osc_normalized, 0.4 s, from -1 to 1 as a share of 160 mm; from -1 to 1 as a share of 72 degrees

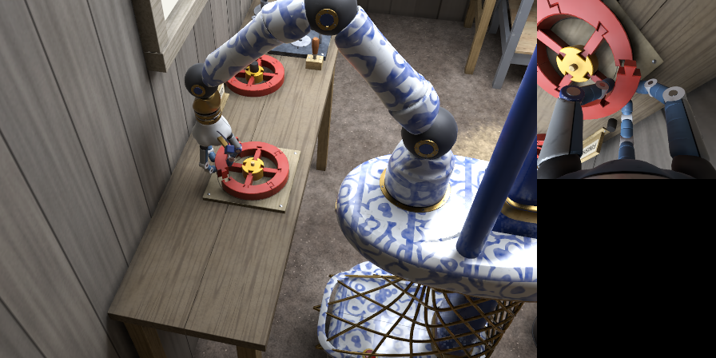R 536 7 73, -4 -1 -100, 96 27 -4, 29, tips 0 -27 147, 18 11 145, -16 10 145. Base. Camera 173 880 1047, 17 -65 -74, -97 -24 -2

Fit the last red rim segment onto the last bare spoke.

[0.012, -0.042, -0.038, 0.003, 0.002, 0.019, 0.81, 0.000, 0.000, 0.000, 0.000, 0.000, 0.000, 0.000, 0.000, 0.000, 0.000, 0.000, 0.000]
